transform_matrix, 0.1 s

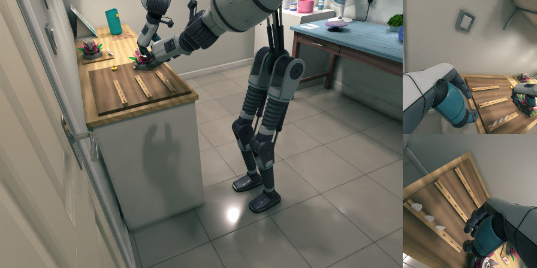R 466 -260 997, -37 -50 -79, 92 -8 -39, 16, tips 22 39 153, 34 76 155, 10 76 154. L 512 112 1080, -25 -79 -57, -97 20 14, 16, tips 22 -32 153, 23 -83 155, 9 -55 92. Base. Camera 791 1078 1398, -31 -77 -56, -91 41 -7
right matrix: -0.131 0.919 -0.371 0.466 0.865 -0.077 -0.495 -0.260 -0.484 -0.386 -0.785 0.997; gripper: 0.016; thumb: 0.022 0.039 0.153; index: 0.034 0.076 0.155; middle: 0.010 0.076 0.154
left matrix: -0.001 -0.969 -0.246 0.512 -0.584 0.200 -0.786 0.112 0.812 0.143 -0.567 1.080; gripper: 0.016; thumb: 0.022 -0.032 0.153; index: 0.023 -0.083 0.155; middle: 0.009 -0.055 0.092
base: 0.000 0.000 0.000

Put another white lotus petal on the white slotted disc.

right matrix: -0.177 0.915 -0.363 0.464 0.858 -0.037 -0.512 -0.231 -0.481 -0.402 -0.779 0.955; thumb: 0.021 0.039 0.153
left matrix: -0.002 -0.969 -0.245 0.512 -0.583 0.200 -0.788 0.112 0.813 0.142 -0.565 1.080; gripper: 0.017; thumb: 0.022 -0.033 0.153; index: 0.023 -0.084 0.156
